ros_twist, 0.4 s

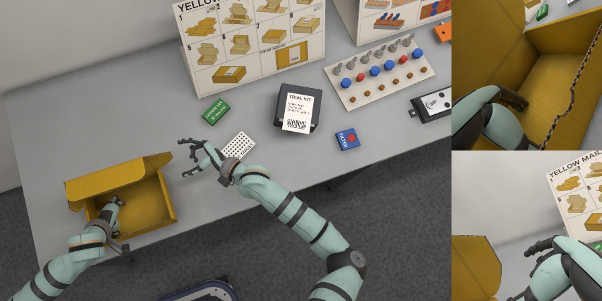R 563 -197 962, 21 91 -35, 98 -22 1, 48, tips 15 -6 104, 19 81 106, 5 28 71. L 484 27 867, -8 -1 -100, -93 35 8, 72, tips 12 3 105, 17 -82 106, 4 -81 104. Base. Camera 281 -213 1932, 26 -9 -96, -34 -94 0

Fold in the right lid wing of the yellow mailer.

right_twist: {linear: {x: -0.004, y: 0.016, z: 0.007}, angular: {x: 0.01, y: 0.02, z: 0.00}}
right_gripper: {position: 0.058}
right_thumb: {thumb_x: -0.004, thumb_y: 0.028, thumb_z: 0.003}
right_index: {index_x: -0.002, index_y: -0.008, index_z: 0.001}
right_middle: {middle_x: -0.003, middle_y: 0.104, middle_z: 0.087}
left_twist: {linear: {x: 0.000, y: 0.000, z: 0.000}, angular: {x: 0.00, y: 0.00, z: 0.00}}
left_gripper: {position: 0.074}
left_thumb: {thumb_x: 0.000, thumb_y: 0.000, thumb_z: 0.000}
left_index: {index_x: 0.000, index_y: 0.000, index_z: 0.000}
left_middle: {middle_x: -0.002, middle_y: -0.003, middle_z: 0.002}
cmd_vel: {linear: {x: 0.000, y: 0.000}, angular: {z: 0.000}}
